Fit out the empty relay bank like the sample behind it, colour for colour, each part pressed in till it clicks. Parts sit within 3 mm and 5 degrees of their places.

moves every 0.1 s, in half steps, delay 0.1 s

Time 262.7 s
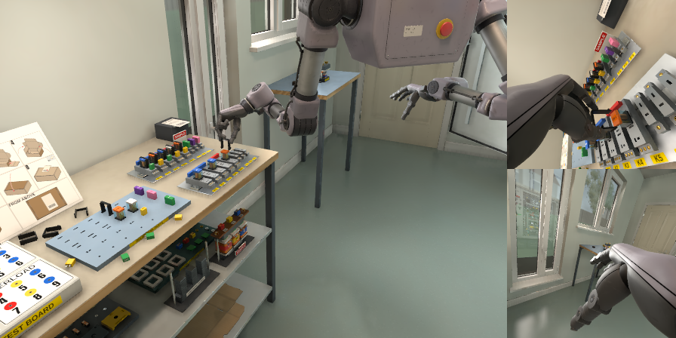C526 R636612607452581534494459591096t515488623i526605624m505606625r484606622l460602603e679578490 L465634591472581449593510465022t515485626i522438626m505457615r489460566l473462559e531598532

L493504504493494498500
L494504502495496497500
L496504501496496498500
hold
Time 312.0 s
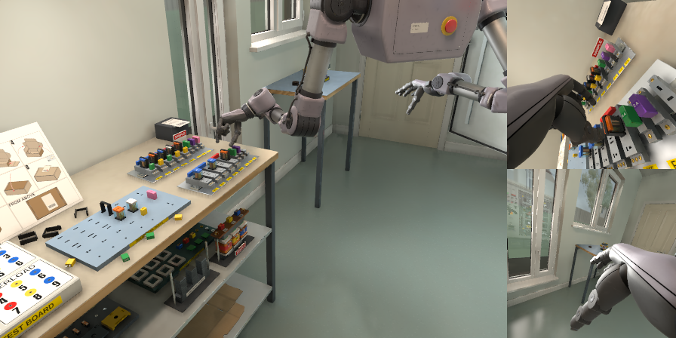C526 R647612622452581534495459591096t515488623i526605624m505606625r484606622l460602603e689578505 L460637589467582454591515461029t515484625i523423626m505458578r489460566l473462559e529598526

L418488402m500498497
L415492399497500500500
L414498397
L418500399499498498500
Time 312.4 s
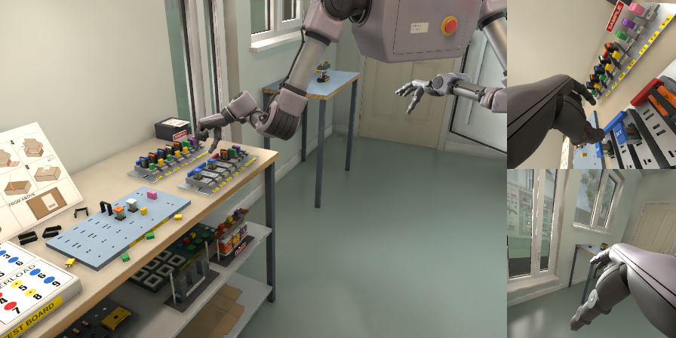C526 R647612622452581534495459591096t515488623i526605624m505606625r484606622l460602603e690578505 L445636571467582453591514461030t515485625i523423626m505456575r489460566l473462559e515591510

L418504399
L414506397499500498500
L415512399499500498500
L416516400499500498500
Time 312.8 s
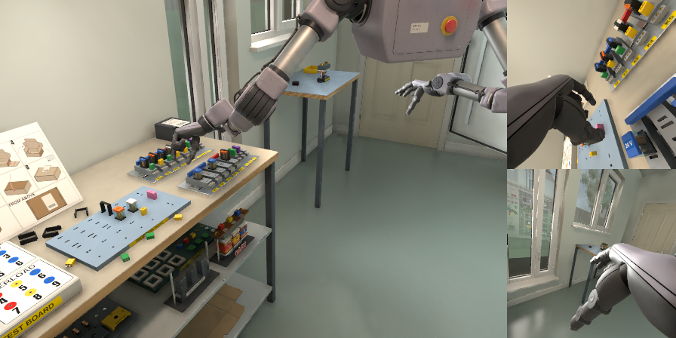C526 R647612622452581534495459591096t515488623i526605624m505606625r484606622l460602603e690578505 L428637549468582452591513461030t515485625i523423626m505456575r489460566l473462559e497573493

L421524402499500498500
L424532407
L443538433
L465538459500500500500
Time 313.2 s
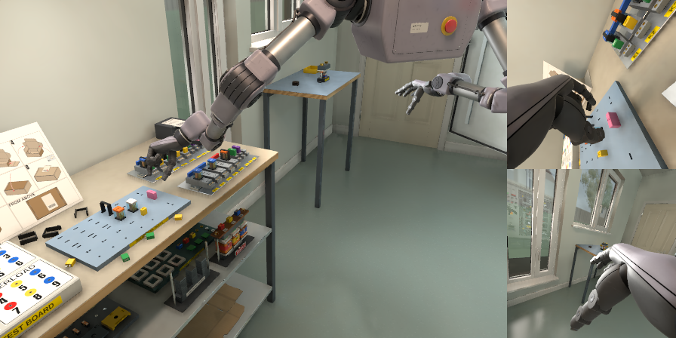C526 R647612622452581534495459591096t515488623i526605624m505606625r484606622l460602603e689578505 L410643528469582452591511461030t515485625i523423626m505456575r489460566l473462559e490560488

L486528483
L498514494
hold
hold
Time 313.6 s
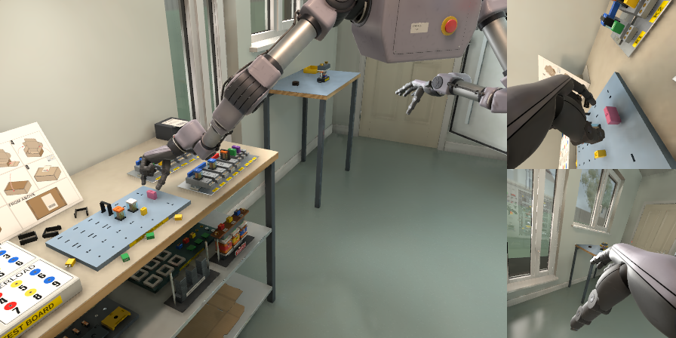C526 R647612622452581534495458591096t515488623i526605624m505606625r484606622l460602603e689578505 L408647526469582452591512461030t515485625i523423626m505456575r489460566l473462559e492564489

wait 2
L494518505
L488534507
L495542507
L500534503
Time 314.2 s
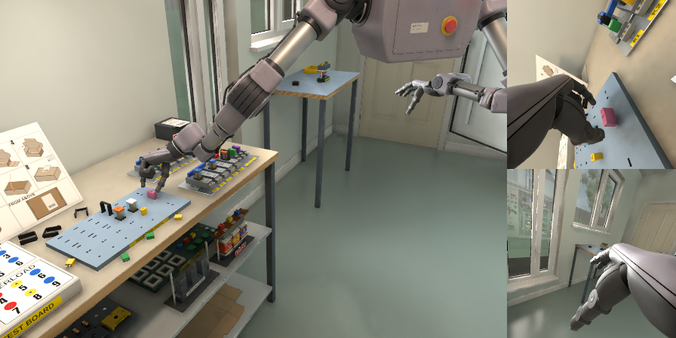C526 R647612622452581534495458591096t515488623i526605624m505606625r484606622l460602603e689578505 L407651527469582452591511461030t515485625i523423626m505456575r489460566l473462559e495571494

L500522500
L499510498
hold
hold
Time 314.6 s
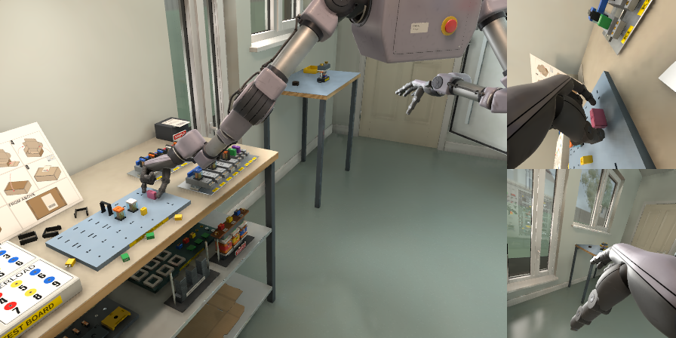C526 R647612622452581534495458591096t515488623i526605624m505606625r484606622l460602603e689578505 L407655527469582452591511461030t515485625i523423626m505456575r489460566l473462559e496573497

L500500500
hold
Lm500505501
Lm500502505
Lm500501505
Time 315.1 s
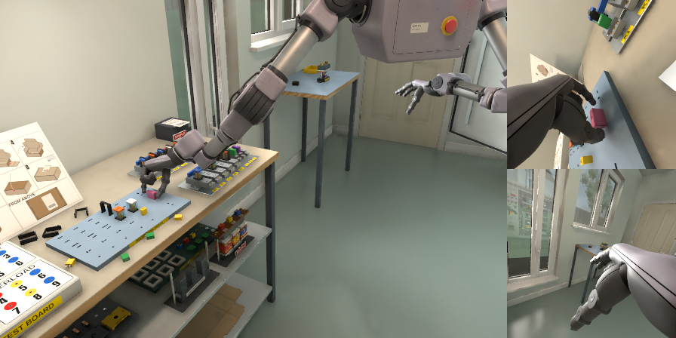C526 R647612622452581534495459591096t515488623i526605624m505606625r484606622l460602603e689578505 L407655527469582452591512461029t515485625i523423626m505460577r489460566l473462559e496573497

Lm500500506
Lm500501505
Lm500501505
Lm500501505
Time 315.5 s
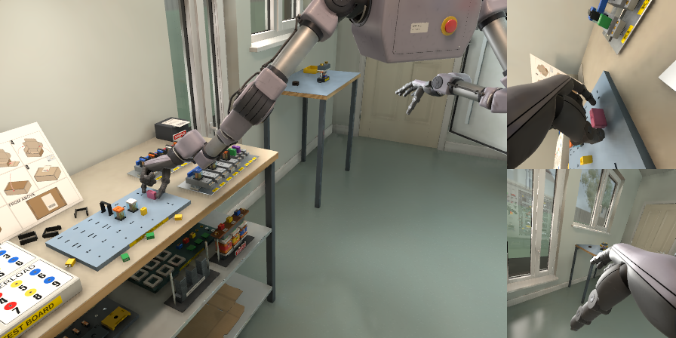C526 R647612622452581534495459591096t515488623i526605624m505606625r484606622l460602603e689578505 L407655527469582452591512461028t515485625i523423626m505460584r489460566l473462559e496573497

Lm500501505
Lm500501505
Lm500501505
Lm500501505
Lm500500505
Lm500500505
Lt501493500i499508500m500500505
Li499507501m500500505
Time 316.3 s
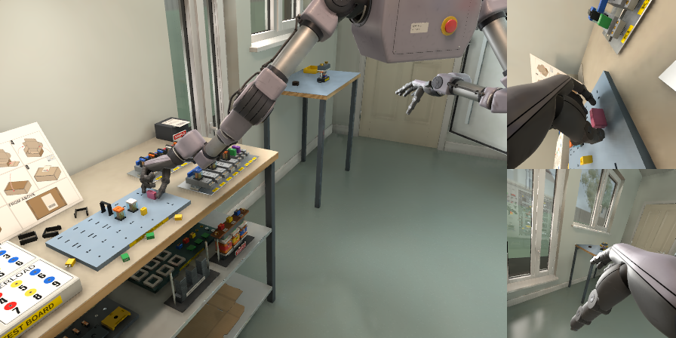C526 R647612622452581534495459591096t515488623i526605624m505606625r484606622l460602603e689578505 L407655527469582452591512461028t515485625i523423626m505462596r489460566l473462559e496573497

Li499510500m500500505
Lt501497499i499511499m500499505
Lt501495499i499512498m500499505
Lt501494498i499512497m500499505
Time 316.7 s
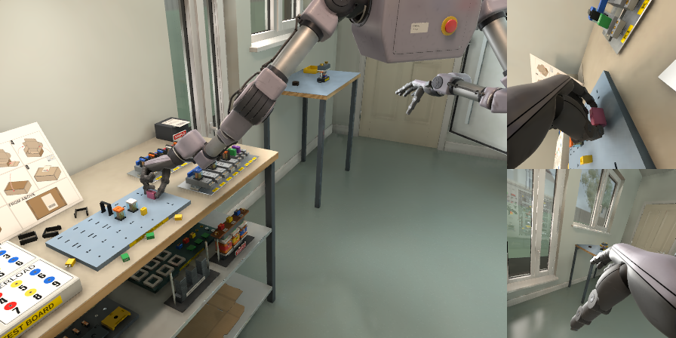C526 R647612622452581534495459591096t515488623i526605624m505606625r484606622l460602603e689578505 L407655527469582452591511461017t516480625i522434626m505461603r489460566l473462559e496573497

Lt502492498i499514496m500499505
Lt502489498i499514496m500499505
Lt502486498m500498504
Lt502483498
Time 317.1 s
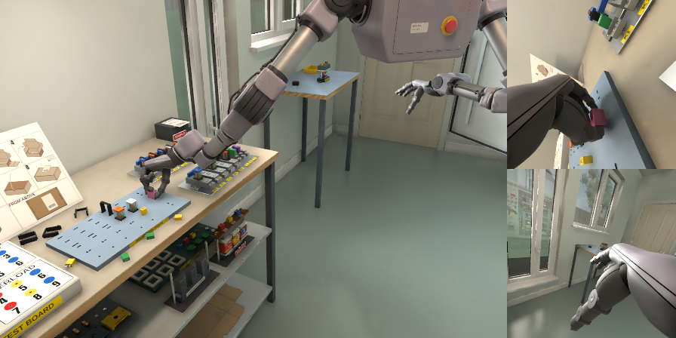C526 R647612622452581534495459591096t515488623i526605624m505606625r484606622l460602603e689578505 L407655527469582452591512461018t516481624i522438626m505460610r489460566l473462559e496573497

Lt503480497
hold
hold
L500486500
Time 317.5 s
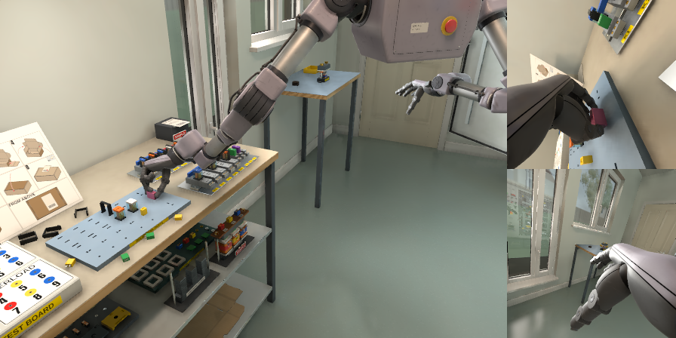C526 R647612622452581534495459591096t515488623i526605624m505606625r484606622l460602603e689578505 L407655527469582452591512461017t516479625i522436626m505458612r489460566l473462559e496573497

L501468502
L507444512
L519430526
L540426550
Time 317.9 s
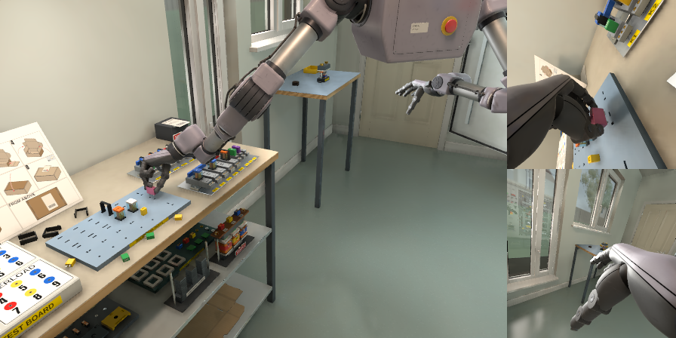C526 R647612622452581534495459591096t515488623i526605624m505606625r484606622l460602603e689578505 L408647529469582452591512461016t516478625i522435626m505458612r489460566l473462559e491564490

L558432572499498498500
L572442589
L576454593
L578466594500498500500
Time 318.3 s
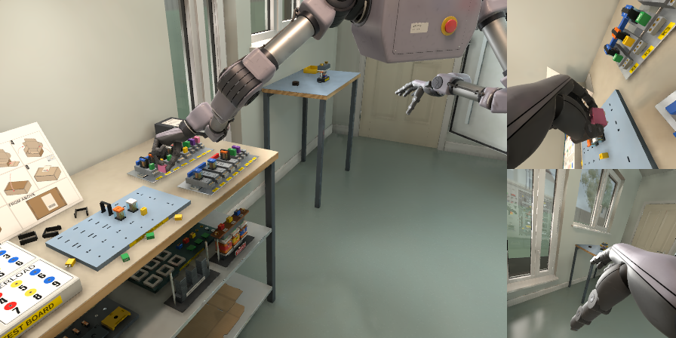C526 R647612622452581534495458591096t515488623i526605624m505606625r484606622l460602603e689578505 L420634544469582451592512461016t516478625i522435626m505458612r489460566l473462559e489561491

L579474598
L579484598
L581488599499498498500
L579492598
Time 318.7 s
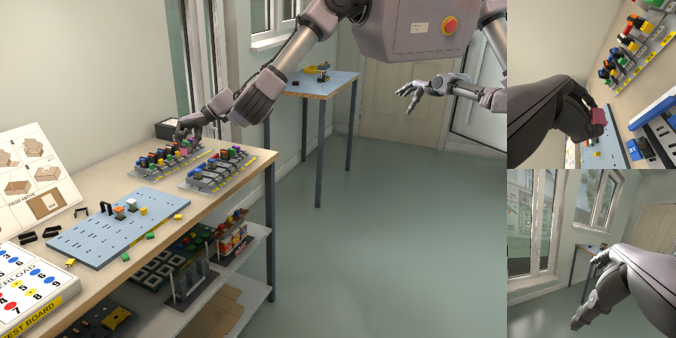C526 R647612622452581534495458591096t515488623i526605624m505606625r484606622l460602603e689578505 L437629563470582451592512462016t516478625i522435626m505458612r489460566l473462559e503581503

L579496601500498500500
L579502598
L581508599500498500500
L581514597
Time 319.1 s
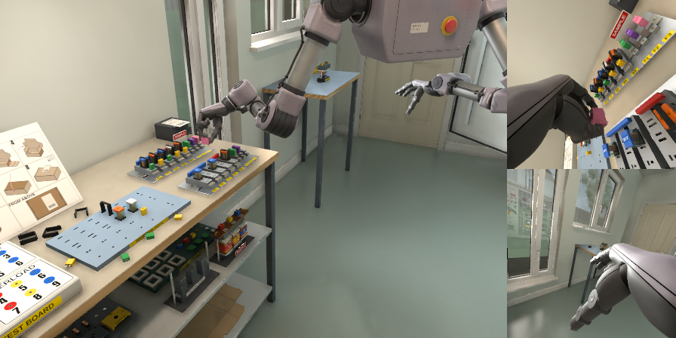C526 R647612622452581534495458591096t515488623i526605624m505606625r484606622l460602603e689578505 L453628584471582451592511464016t516478625i522435626m505458612r489460566l473462559e522595526

L579520598
L576528593
L574538592500498500500
L566552578
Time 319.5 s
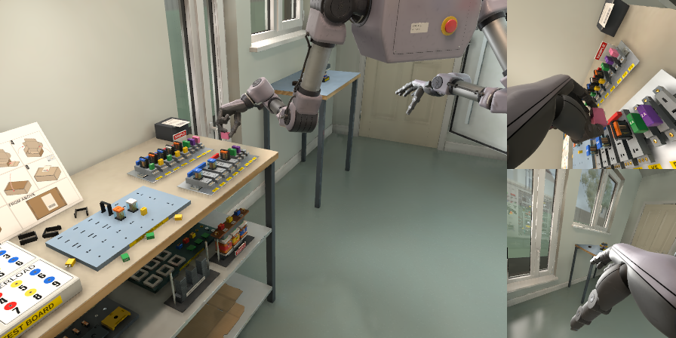C526 R647612622452581534495458591096t515488623i526605624m505606625r484606622l460602603e689578505 L470633604471582450593511464016t516478625i522435626m505458612r489460566l473462559e539597546

L550562560
L528556534
L512540514
L500522500
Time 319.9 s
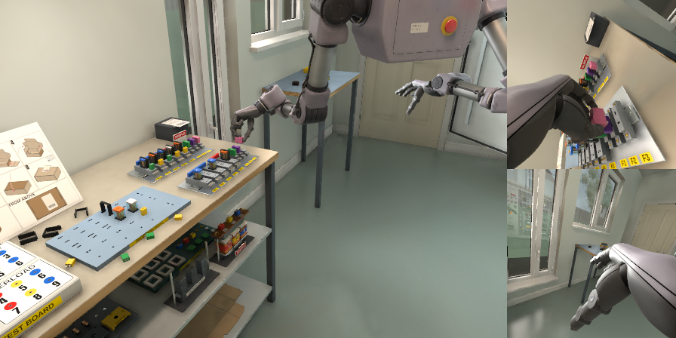C526 R647612623452581534495458591096t515488623i526605624m505606625r484606622l460602603e689578505 L479644615471581450593511465016t516478625i522435626m505458612r489460566l473462559e544596555

L499510498
hold
hold
hold
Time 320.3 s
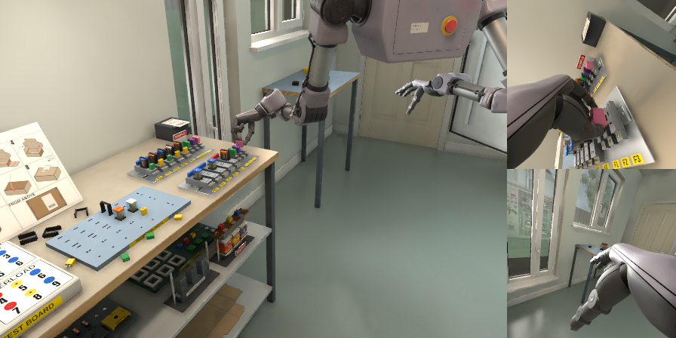C526 R647612622452581534495459591096t515488623i526605624m505606625r484606622l460602603e689578505 L479646615471582450593511465016t516478625i522435626m505458612r489460566l473462559e544596555

L499506498
L497508497501502502500
L497508497501504502500
L500506497
L499506498
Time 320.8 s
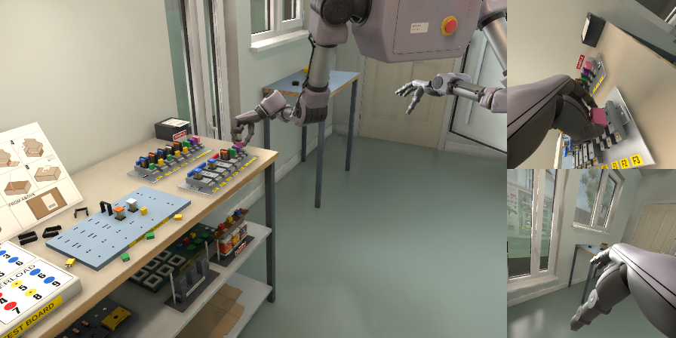C526 R647612622452581534495459591096t515488623i526605624m505606625r484606622l460602603e689578505 L478648614470582451592512464016t516478625i522435626m505458612r489460566l473462559e544596554

L500506500
hold
L502504499
hold
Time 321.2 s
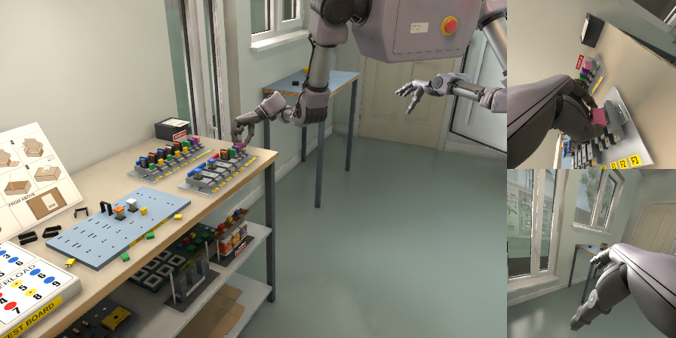C526 R647612622452581534495458591096t515488623i526605624m505606625r484606622l460602603e689578505 L478648614470582451592512463016t515478625i522435626m505458612r489460566l473462559e544596554

hold
hold
hold
L500506497
L502510496
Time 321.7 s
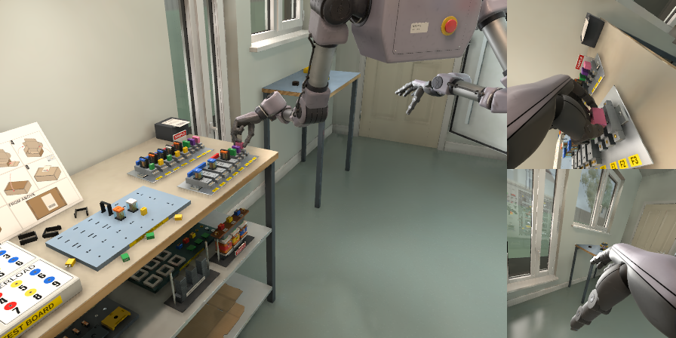C526 R647612622452581534495458591096t515488623i526605624m505606625r484606622l460602603e689578505 L478648614470582451592512463016t515478625i522435626m505458612r489460566l473462559e544596554

L503516495
L503520495
L505524493t501499499m500500501
L505528491500500497500t501500499m500500502
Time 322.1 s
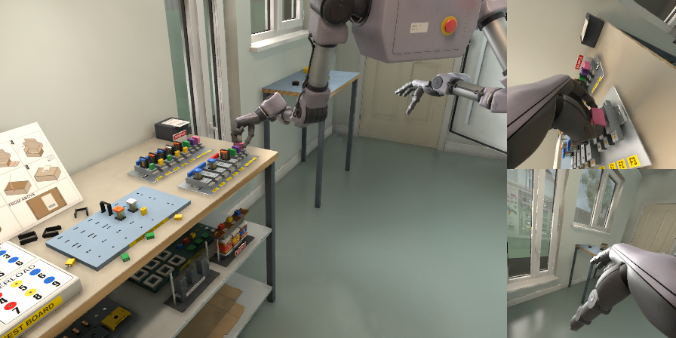C526 R646612623452581534495458591096t515488623i526605624m505606625r484606622l460602603e689578505 L478649615469582451592513463016t515479625i522436626m505459610r489460566l473462559e544596554

L508532488t502500500m500499504
L511534485t502495500
Lt502491501m500492508
Lt502487501m500488510
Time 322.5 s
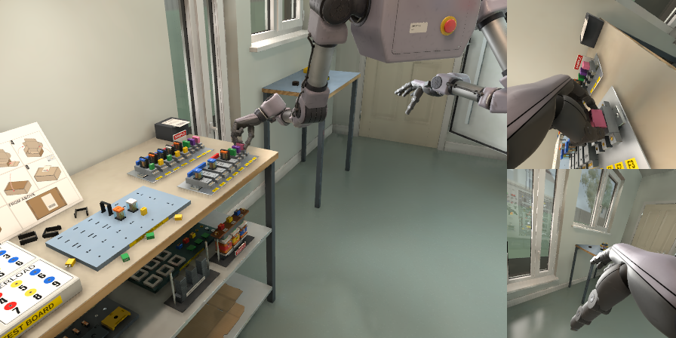C526 R646612623452581534495458591096t515488623i526605624m505606625r484606622l460602603e689578505 L478650615469582452592513463017t515484625i522440625m505464607r489460566l473462559e544596554

hold
hold
L508518491t501497498i499509497m500499502
L506506495t500500499i500504499m500501501
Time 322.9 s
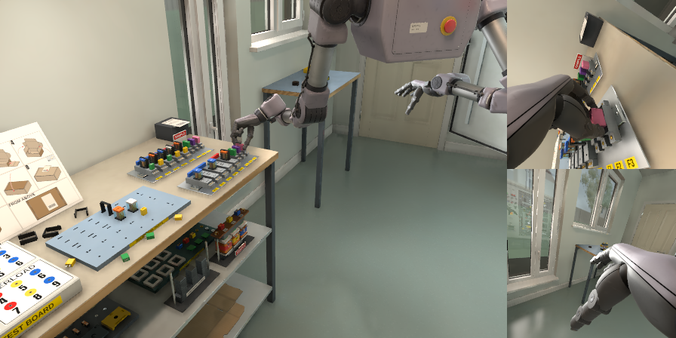C526 R646612623452581534495458591096t515488623i526605624m505606625r484606622l460602603e689578505 L478651614470582452592512463018t515481626i522437626m505460609r489460566l473462559e543596554

L506500498t500501500i500501500m500501499
L504496499t500501501i500501500
Lt500502500i500501499m500501499
L500496500t500502500i500502499
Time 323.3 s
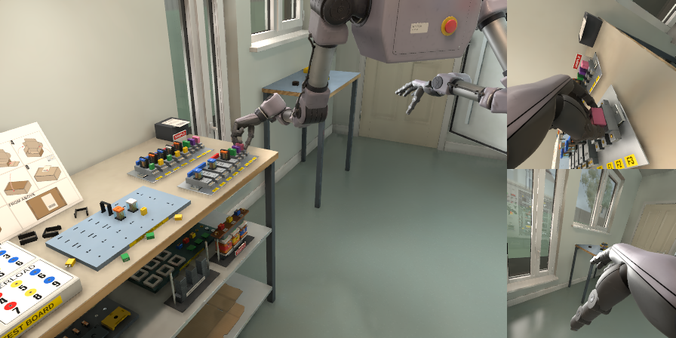C526 R647612622452581534495458591096t515488623i526605624m505606625r484606622l460602603e689578505 L478650614470582451592511463020t515483626i522434627m505461608r489460566l473462559e543596554

L500486500t500500499i500500499m500502489
L500474500t500498499i500496499m500501478
L500468500t500499499i501492499m500499478
L500470500t500501499i501491500m500497485
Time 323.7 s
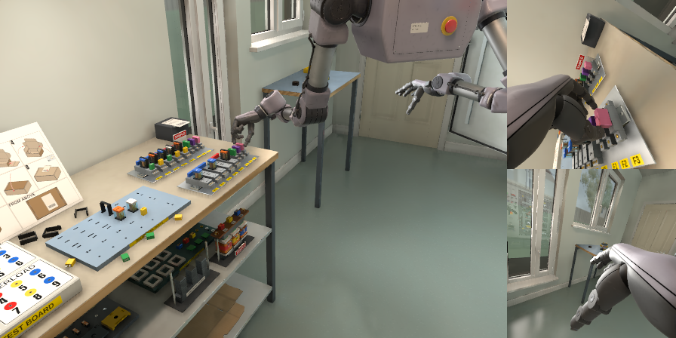C526 R647612622452581534495459591096t515488623i526605624m505606625r484606622l460602603e689578505 L478646614470582451592512463021t515482625i523430625m505462587r489460566l473462559e544596553

L500482500t500501499i501494500m500496490
Li500498500m500498495
Lt500499500m500498497
Lm500498497
hold
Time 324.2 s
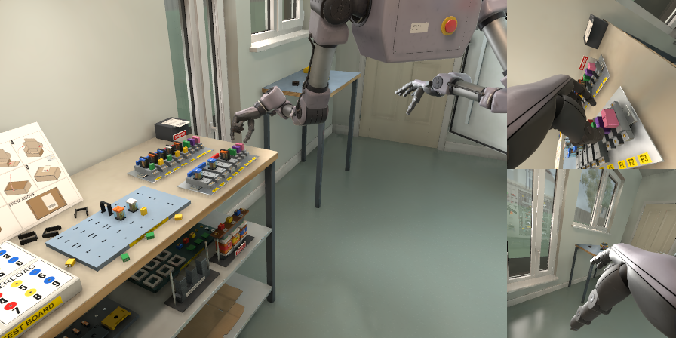C526 R647612622452581534495459591096t515488623i526605624m505606625r484606622l460602603e689578505 L478643614470582451592512463026t515482624i523425625m505457576r489460566l473462559e544596553

Lt500503500i500496501m500499502
Lt500512501i501486502m500495522
Lt500522500i502479501m500476541
Lt500525499i502476498m500445543
Lt500519498i502484497m500445526
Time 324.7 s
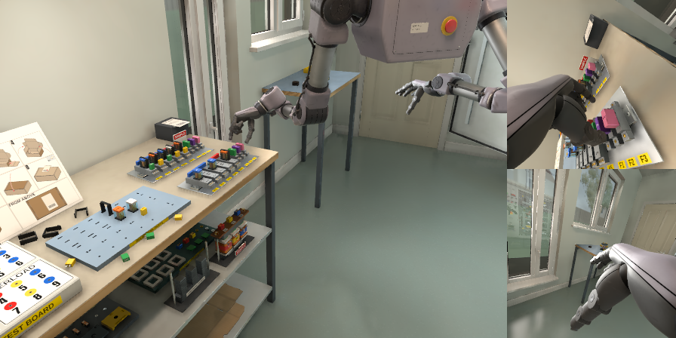C526 R647612622452581534495459591096t515488623i526605624m505606625r484606622l460602603e689578505 L478643614470582451592512463058t515498625i525407627m505444609r489460566l473462559e544596553

Lm500462507
Lm500484499
Lt500501500m500495499
Lm500498500
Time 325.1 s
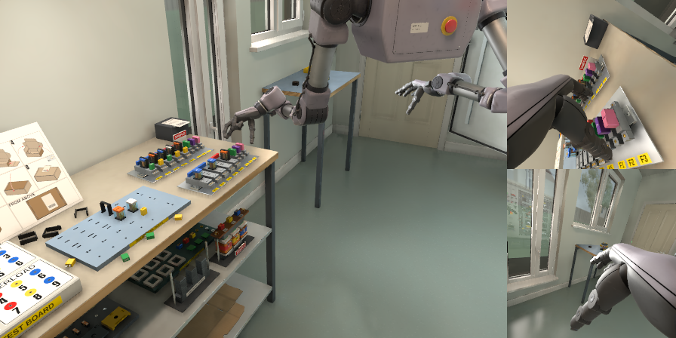C526 R647612622452581534495459591096t515488623i526605624m505606625r484606622l460602603e689578505 L478643614470582451592512463096t515512623i526397625m505394625r489460566l473462559e544596553

hold
hold
L508486491499514496500t500498500i500501500m500502500
L515472480495530491500t500495501i500504500m500506500
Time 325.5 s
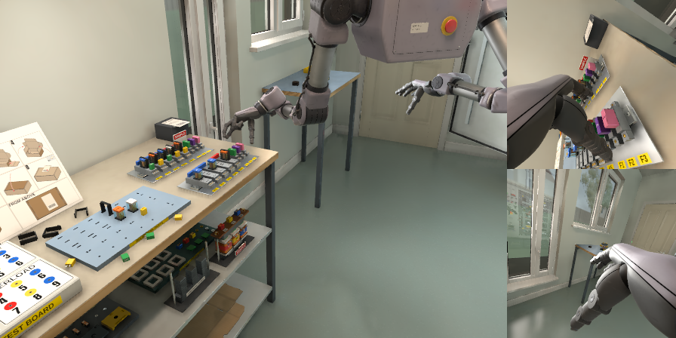C526 R647612622452581534495458591096t515488623i526605624m505606625r484606622l460602603e689578505 L478643614470582451592511463096t515512623i526397625m505393625r489460566l473462559e544597551

L521472466494546487500t500492501i499506500m500509500
L524478464494554484500t500491501i499506499m500510500
L525484461494558484500t500490500m500511500
L526486460493560482500t500490500i500506499m500511500
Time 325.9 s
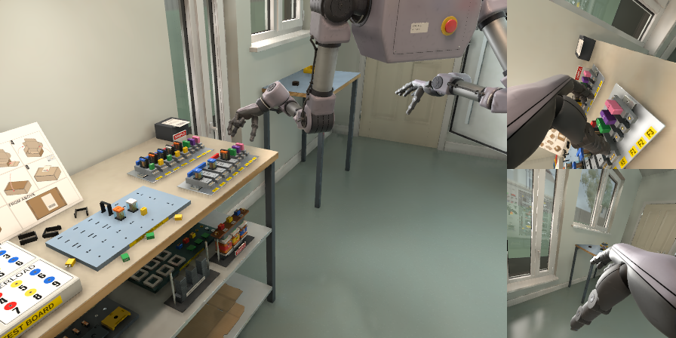C526 R647612622452581534495459591096t515488623i526605624m505606625r484606622l460602603e689578505 L483638608463584460575501434082t515502624i525407626m505404625r489460566l473462559e547600533

L525488458493560482500t500489500i499507499m500511500
L525490461493560482500t500489500i499510500m500511500
L525492458493562482500t500489500i499510500m500511500
L525496458492560481500t500489500i499511500m500506500
